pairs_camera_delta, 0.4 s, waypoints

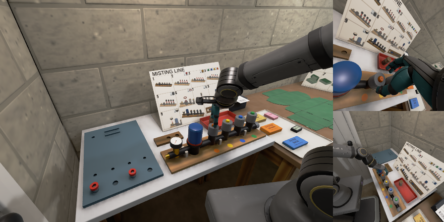R 185 36 582, 3 87 50, 23 -49 84, 50, tips 13 8 105, 20 71 105, 5 71 105. Camera 1283, -3 -87 -50

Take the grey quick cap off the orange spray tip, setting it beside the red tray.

position x=+0 y=+16 z=+9 rotation rx=+0.0 ry=+0.0 rz=+0.1 grip=+1 thumb thumb_x=+0 thumb_y=+0 thumb_z=+0 index index_x=+0 index_y=+0 index_z=+0 middle middle_x=+0 middle_y=+0 middle_z=+0
